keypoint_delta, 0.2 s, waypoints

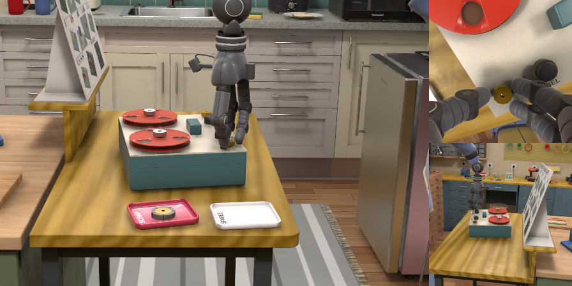R 37 408 1400, 0 100 0, 36 0 93, 24, tips 0 -24 176, 15 22 178, -15 22 178. Base. Camera 512, 1 29 96, 100 -2 0

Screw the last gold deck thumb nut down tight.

R503500501535499501464499497t500500500i500500500m500500500 B500500500
